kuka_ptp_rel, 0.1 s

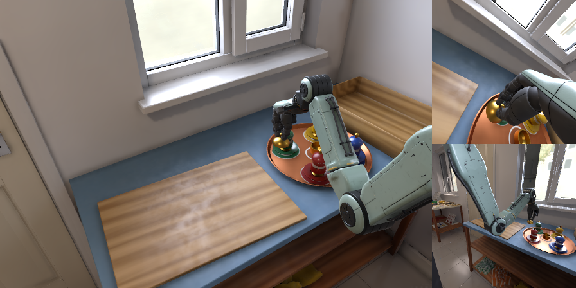R joints 18 16 111 2 -90 -1, 627 -153 898, 1 1 -100, 96 -28 0, 5, tips 20 42 149, 32 65 150, 8 66 150, -13 50 74. Torso joints 616. Base. Camera -27 502 1543, 69 -41 -60, -54 -84 -4

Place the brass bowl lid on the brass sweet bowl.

PTP_REL {A1 2.52, A2 0.45, A3 -0.09, A4 0.61, A5 -0.44, A6 -0.79}
GRIP(0.0)
